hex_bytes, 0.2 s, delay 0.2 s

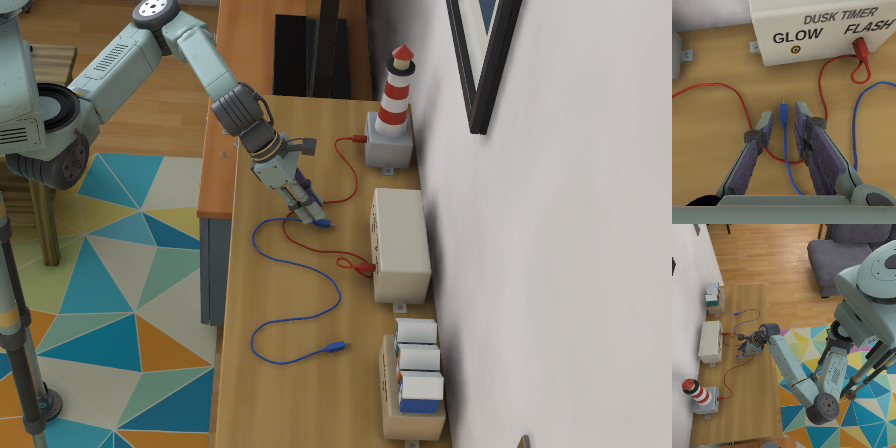R 70 1238 1254, 58 81 -7, -13 1 -99, 27. Base. Camera 1287, 7 71 70, 100 -9 0

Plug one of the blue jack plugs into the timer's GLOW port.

7CD80A85C8297FF7CBC65800800800
